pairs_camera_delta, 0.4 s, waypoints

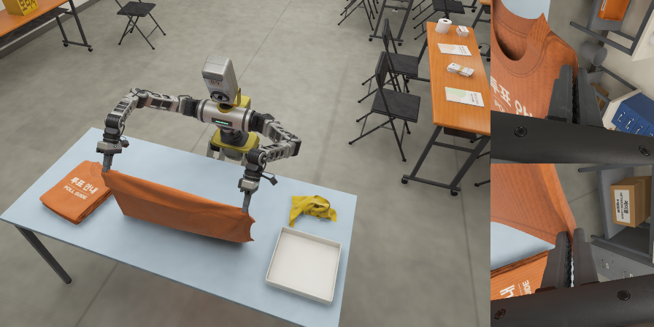R -597 25 1435, -21 97 14, -25 8 -97, 5. L -1 177 1296, -21 97 13, -24 8 -97, 3. Base. Camera 1430, 1 -69 -72

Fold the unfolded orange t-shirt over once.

R: position x=-3 y=-34 z=-50 rotation rx=-7.6 ry=-1.9 rz=+2.3 grip=+2 | L: position x=-3 y=-35 z=-51 rotation rx=-7.8 ry=-1.7 rz=+1.7 grip=-3 | base forward=+0 left=+0 turn_left=+0.0
